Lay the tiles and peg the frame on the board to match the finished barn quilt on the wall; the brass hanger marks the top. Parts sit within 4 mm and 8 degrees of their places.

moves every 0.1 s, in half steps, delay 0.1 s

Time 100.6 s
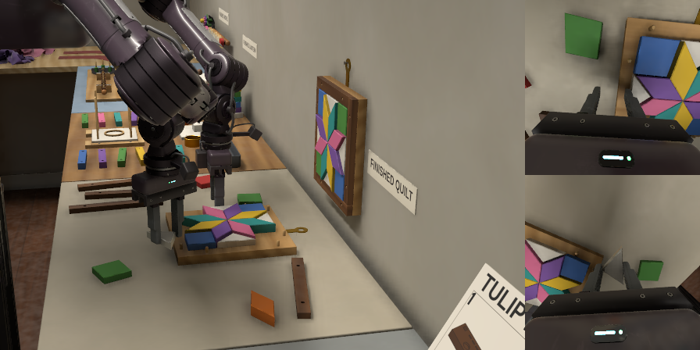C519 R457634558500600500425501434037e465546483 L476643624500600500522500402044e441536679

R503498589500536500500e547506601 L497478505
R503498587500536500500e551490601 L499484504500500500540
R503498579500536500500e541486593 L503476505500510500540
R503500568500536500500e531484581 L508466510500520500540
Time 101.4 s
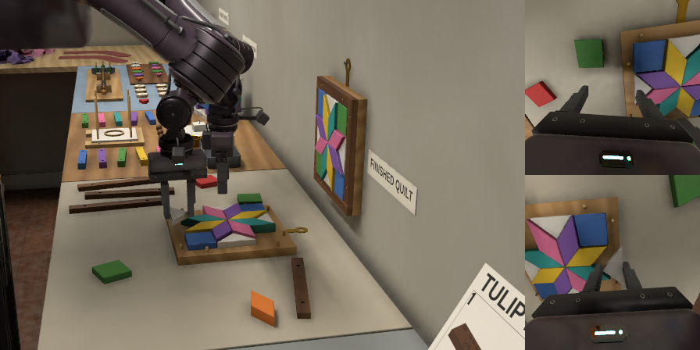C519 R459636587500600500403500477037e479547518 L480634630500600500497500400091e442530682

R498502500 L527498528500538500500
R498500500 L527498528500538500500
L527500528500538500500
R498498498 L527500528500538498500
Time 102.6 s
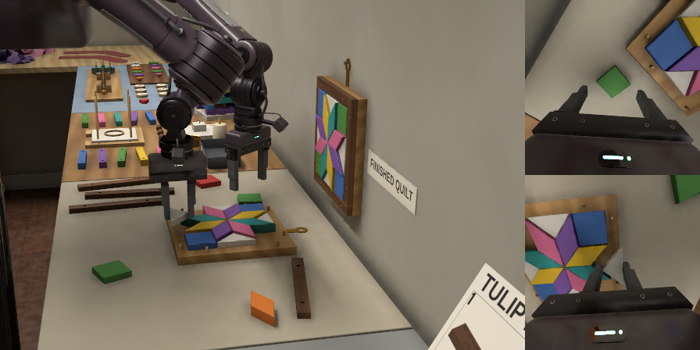C519 R459637588500600500403500477037e478548519 L493638643500600500437500422091e446525681

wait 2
R499500496 L498498498
L499498496
hold
R498498498
hold
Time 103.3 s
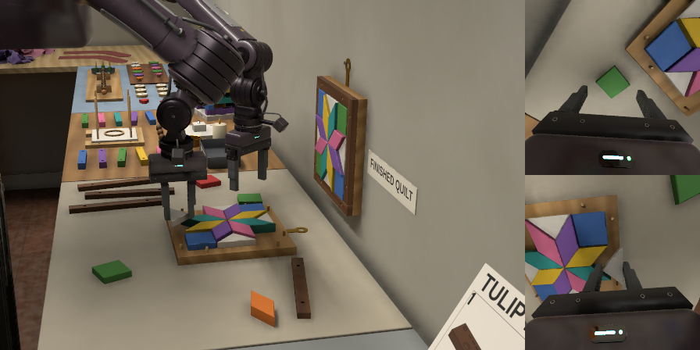C519 R459637587500600500403500477037e478548519 L493638643500600500437500422091e446525681

hold
R498508500 L498514498
R498520500 L498530498
R498526498 L498538498
R500524498 L500534498
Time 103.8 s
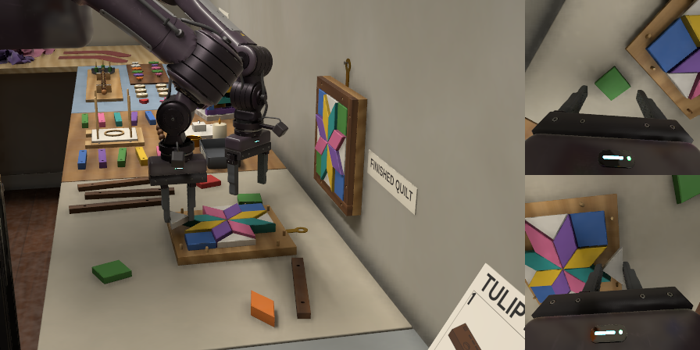C519 R459639588500600500403500477037e478548519 L493642643500600500437500422091e446527679

R498518498 L498524498
R498510500 L498512498500502500481
R498504500 L498506500
R498502500500500500510 L498502500
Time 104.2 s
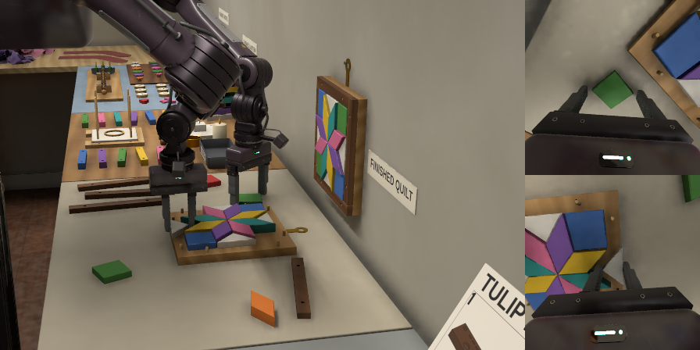C519 R459643588500600500403500477037e477550519 L493648643500600500437500422091e447530677

R498502498500500500507
hold
R498500498
hold
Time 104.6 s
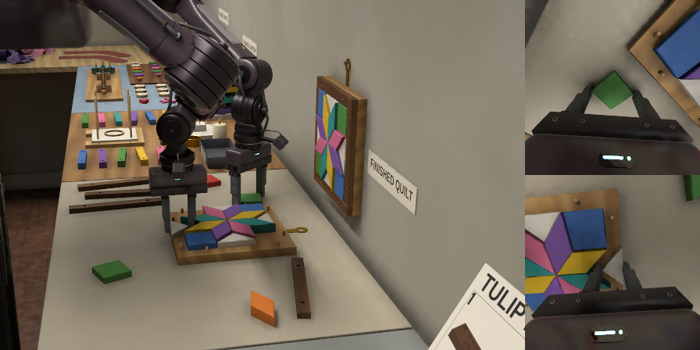C519 R459644588500600500403500477042e476550519 L493648643500600500437499422076e447530677

L498498498502500498495
hold
hold
hold
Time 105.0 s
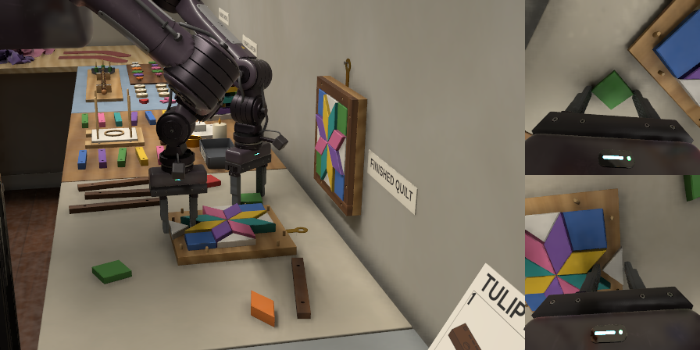C519 R459644588500600500403500477044e476550519 L493648643500600501437501423076e447530676

R498494498
R498486498
R500480498
R495478497
R471484492 L498494498
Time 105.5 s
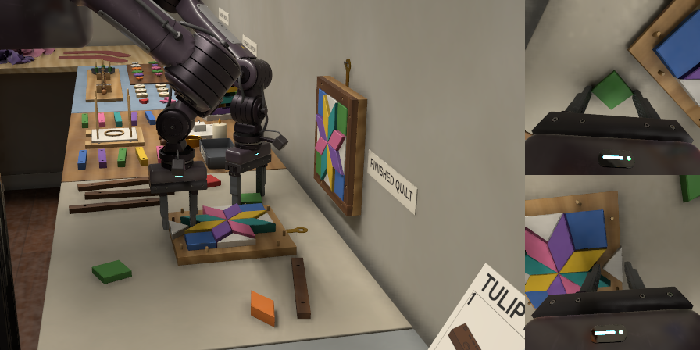C519 R459642587500600500403500477044e477549519 L493648643500600500437501423076e447530676

R446492486 L498488498
R434500483 L498472500
R440506485 L496458499e501472513
R463514490 L493450494500498500500
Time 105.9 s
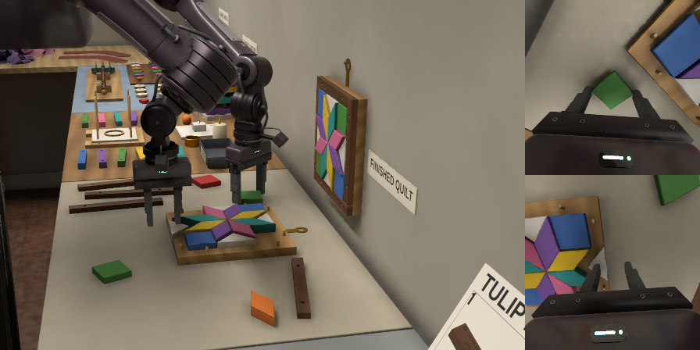C519 R450640585500600500403500477044e475551518 L493645642500600501437501422076e447529678

R492518498 L488452487
R516514503 L483462482500498502500
R530506505 L478474477500498502500
R530500505 L475486472500496500500
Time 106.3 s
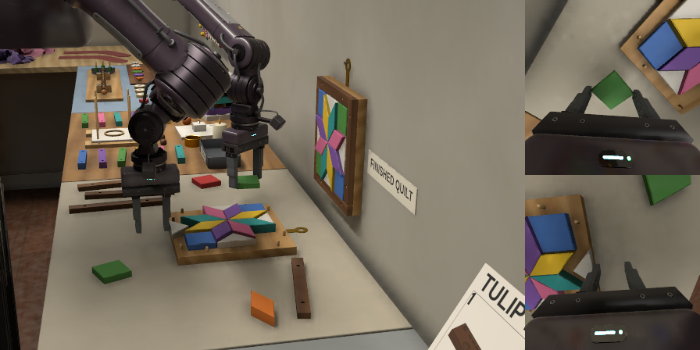C519 R447643585500600500403500477044e474552518 L490635640500600500438500422076e446523682

R524500503 L470496467
R514498503 L468500466500498500500
R506496501 L468498466500498500500
R498486498 L470498467500498500500
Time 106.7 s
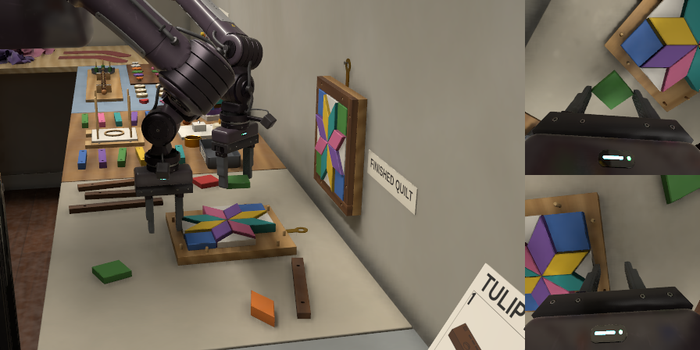C519 R452643586500600500403500477044e475552518 L485634634500600500440500420076e445524682

R493476496 L470500467500498500500
R493478496 L470500467500496500500
R495484495500502500540e508492500 L470498469
R491476486500506500540e510488490 L470498469500498500500
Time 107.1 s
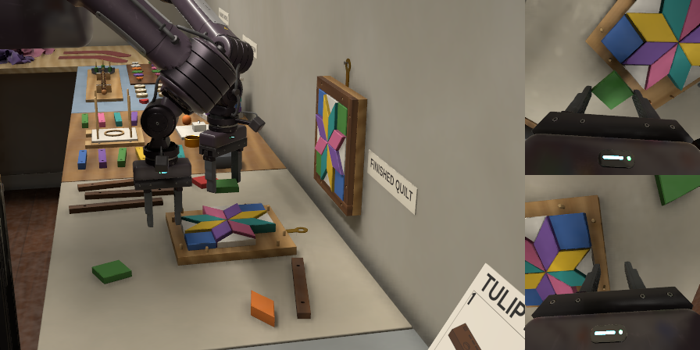C519 R451639585500600500403500477044e475551518 L479634627500600500441500419076e445526681

R484468472500510500540e514480483 L470498469500498500500
R475476454500514500540e513478470 L470498467500496500500
R469492438500518500527e502488453 L468500466
R465500427500520500500e491496437 L470500467500498500500
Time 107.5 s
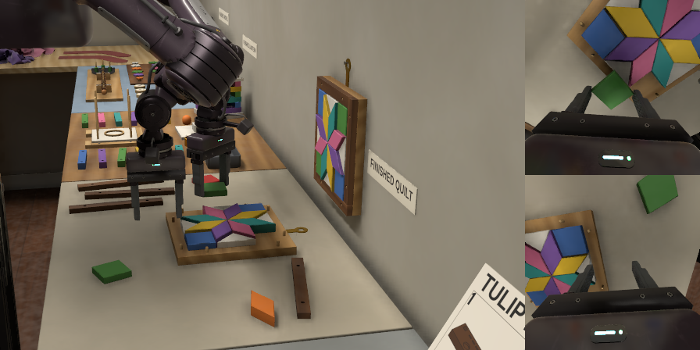C519 R448634580500600500401500484078e478547514 L473634620500600500443500418076e446528679

R460500420500520500500e485498427 L470498467500498500500
R456500419500520500500e480494424 L470498467500498500500
R458502421500518500500e474490421 L470498469500496500500
R463506426500518500500e465490418 L471500473
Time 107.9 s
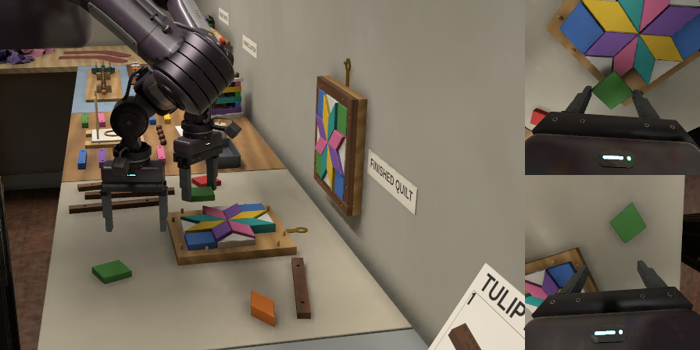C519 R440634563500600500400500500091e475546499 L466634613500600500444500417076e447530676

R467512435500520500500 L475502476500498500500
R474516451500516500500 L482508482500498500500
R483516467500512500500 L488512487500498500500
R491510484 L493510494
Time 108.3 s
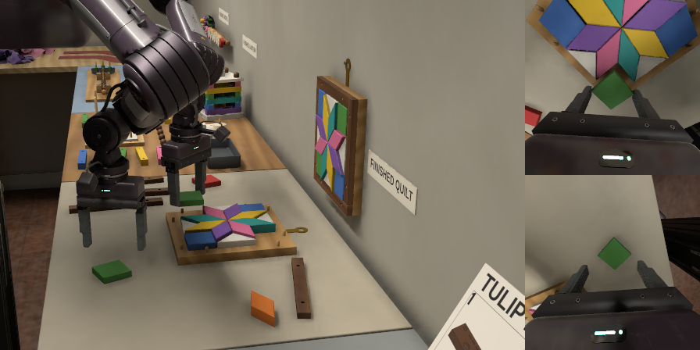C519 R433637549500600500401500513091e468544483 L461635608500600500446500416076e448533674

R495506495500502500500 L496506499
hold
hold
hold
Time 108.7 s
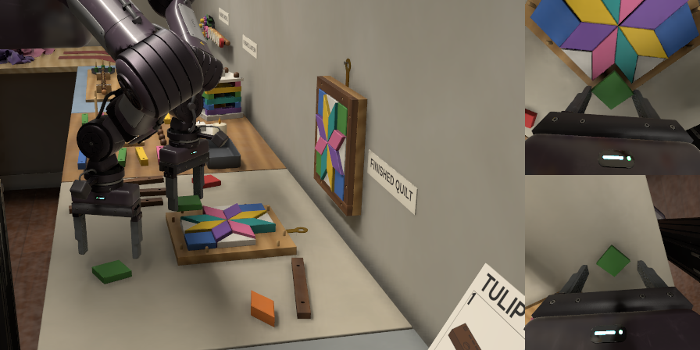C519 R432638547500600500401500517091e466543481 L460637607500600500447500415076e448534673

hold
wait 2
R498500502 L497500503
hold
hold
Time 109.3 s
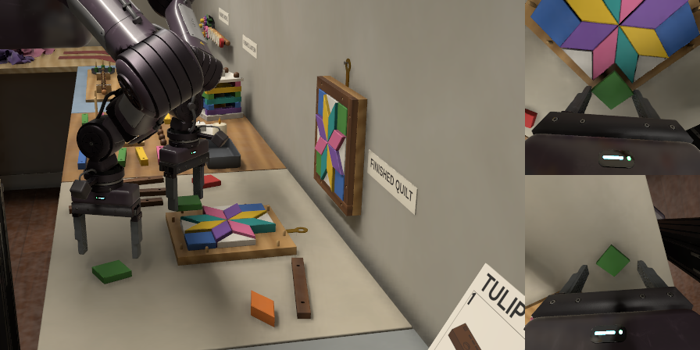C519 R432638547500600500401500517091e466543481 L460637607500600500447500415076e447534673

L498498500
hold
R498508502 L500504500
R498522502 L500516500
R498534500 L498524500
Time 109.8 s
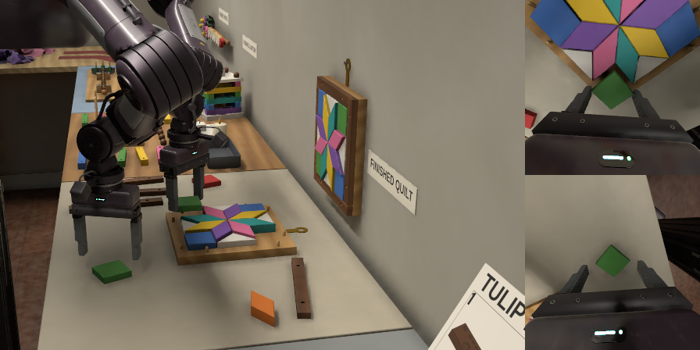C519 R432640547500600500401500516091e466543481 L461638607500600500447500415076e448534673

R498538500 L498524500
R498532500 L498520502
R498520500 L496514499
R498508502500500500481 L498508500
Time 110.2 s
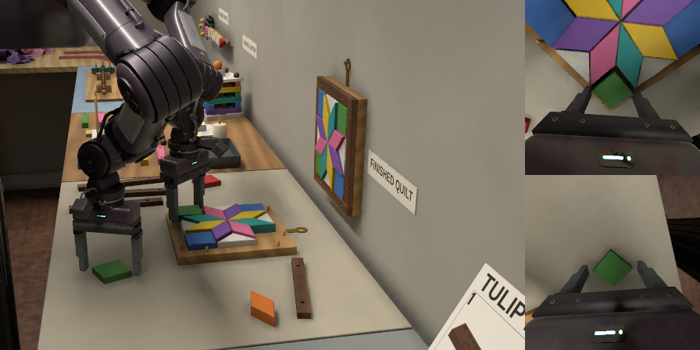C519 R432647547500600500401500517091e466545483 L460643607500600500447500415076e447537671

R498504502
L498502502500502500510
R498500500 L498502502500502500507
hold
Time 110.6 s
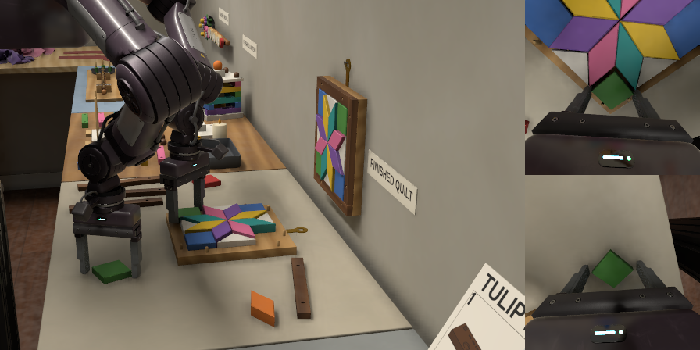C519 R432648547500600500401500517080e466546483 L461644607500600500446500416076e447537671

L498502502
hold
R498500500500500500495
R498496500
R498492500
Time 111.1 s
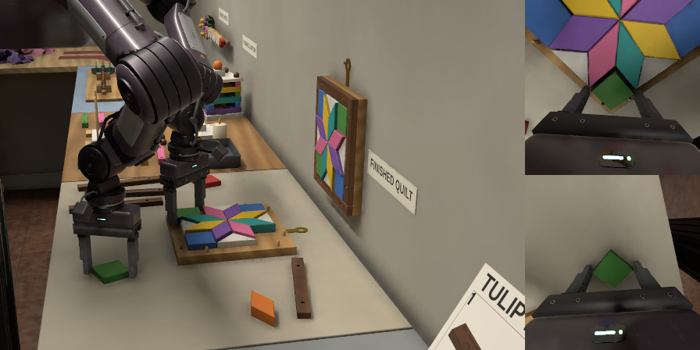C519 R432648547500600500401500517076e466546483 L460644607500600500446500416083e447537671

R500480502 L498496500
R500466502e505490495 L498490500
R507456504500494498500e511486498 L498484500
R521452509500484500500 L498478502
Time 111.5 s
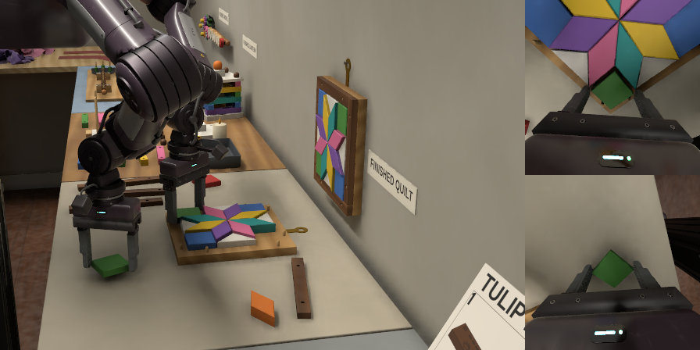C519 R432643547500600501401500516076e467543482 L460643607500600500446500416083e447537671

R539458517498476500500 L494478519
R556468525498468500500 L485486548
R572480534500464500500 L480496571
R581492540500462500500e539478535 L477504577
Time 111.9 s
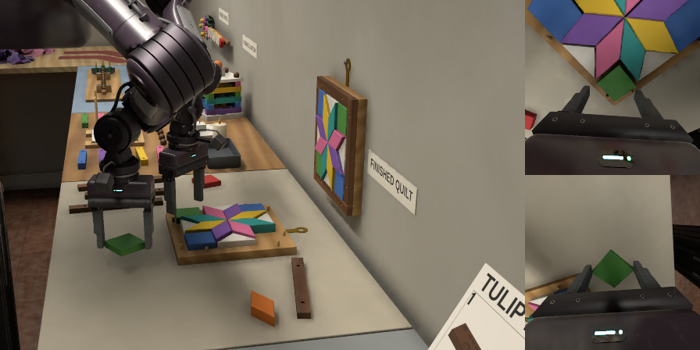C519 R440635550500600500400500499076e470541484 L459639612500600500446500416083e445534676

R587498542498462500500e540478540 L481510557
R587500540498464498500e533480538 L490518526
R588498538500464498500e529480535 L504518501
R590498536502464500500e527480535 L515510487
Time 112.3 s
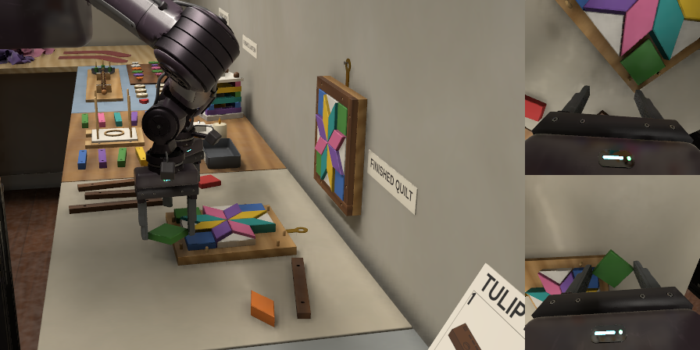C519 R459634559500600500404500471076e478537492 L456642624500600500446500416083e438531685

R590498536500464500500e526480539 L518502485
R588498538500464498500 L510498490
R587498540500462498500 L502492498
R587498540500462500500 L493480505
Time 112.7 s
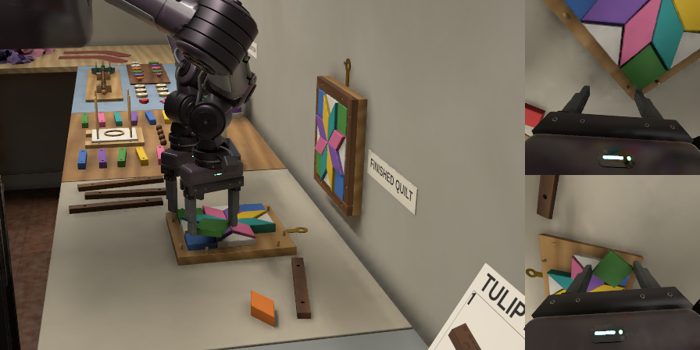C519 R480634567500600500416500445076e484533501 L459643622500600500446500416083e440532682

R584498539500464500500 L491476504
R577498533500464498500 L494482501
R562502526500466498500 L492480500500494498460
R543510518500472498500 L483470504500484498460
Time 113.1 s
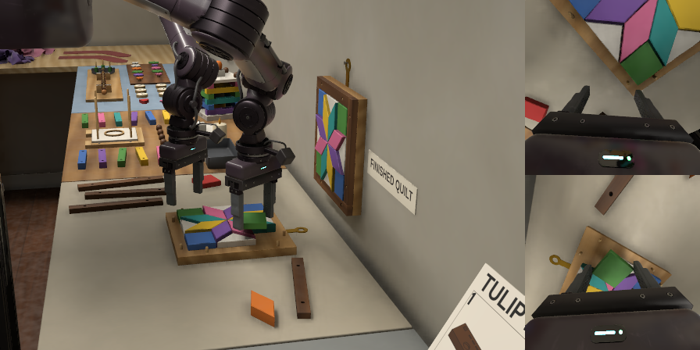C519 R499634576500600500435500424076e488530512 L458639622500600500446500416083e440531684

R524512511500482498500 L468470507500476500460
R509508504500492500500 L455484510500470500500
L442496514500466500465
R498500498 L435500516500464500500e464498523
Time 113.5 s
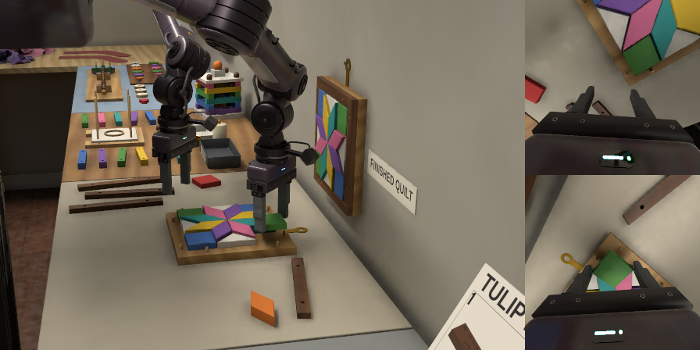C519 R506637579500600500447500415076e488529517 L452634624501600500461500408059e435529688

L433500516500464500500
L433500516500466500500
L431500516500466500500
L433500516500464500500
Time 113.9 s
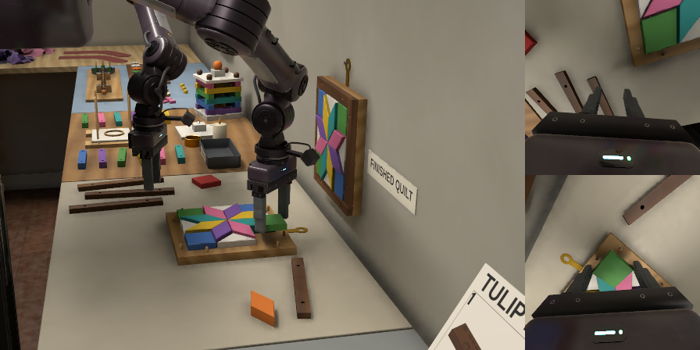C519 R506637579500600500447500415076e488529518 L436634628501600500491500400038e422529696

L435504516500464500500
L440508513500466500500
L450514512500470500500
L465516509500474500500
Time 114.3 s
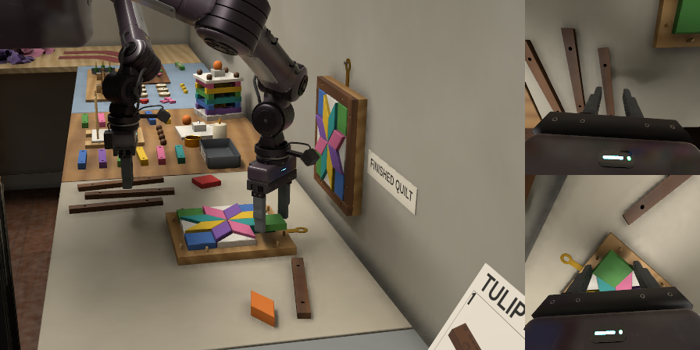C519 R506637579500600500447500415076e488529518 L424635632501600500514500401038e413528699

L481514504500482500500
L490508500
hold
hold
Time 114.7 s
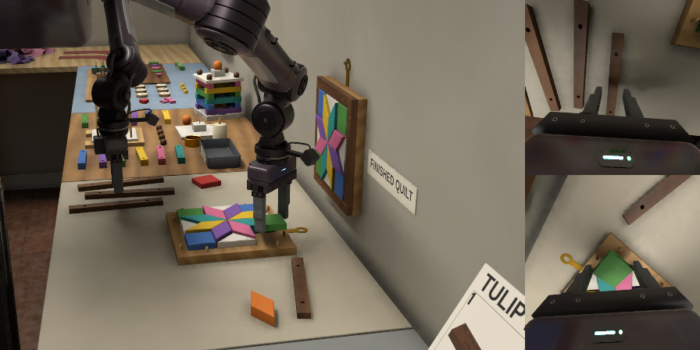C519 R506637579500600500447500415076e488529518 L419638633501600500528500404038e409528700

L498500498500500500500
hold
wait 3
R499498496 L499498496
hold
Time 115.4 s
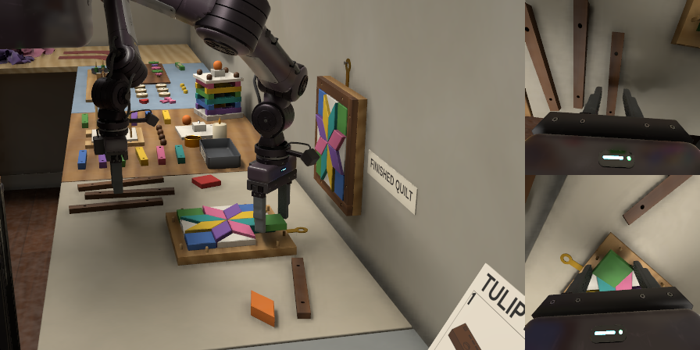C519 R506637579500600500447500415076e488529518 L419638633500600500528500404038e409528700

R499498496
hold
hold
R498510498 L498514498
